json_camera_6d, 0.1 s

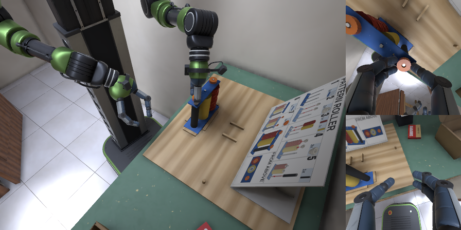R -104 9 659, 50 84 21, -74 54 -40, 38, tips 0 -28 146, 12 27 147, -12 27 146. L 81 -64 688, 3 61 79, -5 79 -61, 26, tips 0 23 144, 12 -21 146, -12 -19 146. Base. Camera 687, -4 -62 -78
{"right": {"position": [-0.104, 0.009, 0.659], "rotation": [0.449, -0.047, -0.893, -0.740, 0.541, -0.400], "gripper": 0.038, "thumb": [0.000, -0.028, 0.146], "index": [0.012, 0.027, 0.147], "middle": [-0.012, 0.027, 0.146]}, "left": {"position": [0.081, -0.064, 0.688], "rotation": [0.998, 0.025, -0.057, -0.054, 0.792, -0.608], "gripper": 0.026, "thumb": [0.000, 0.023, 0.144], "index": [0.012, -0.021, 0.146], "middle": [-0.012, -0.019, 0.146]}, "base": [0.000, 0.000, 0.000]}

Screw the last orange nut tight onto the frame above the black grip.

{"right": {"position": [-0.104, 0.009, 0.659], "rotation": [0.448, -0.047, -0.893, -0.740, 0.541, -0.400], "gripper": 0.038, "thumb": [0.000, -0.028, 0.146], "index": [0.012, 0.027, 0.147], "middle": [-0.012, 0.027, 0.147]}, "left": {"position": [0.082, -0.063, 0.686], "rotation": [0.978, -0.181, 0.102, 0.205, 0.759, -0.617], "gripper": 0.021, "thumb": [0.000, 0.018, 0.143], "index": [0.012, -0.016, 0.145], "middle": [-0.012, -0.015, 0.145]}, "base": [0.000, 0.000, 0.000]}
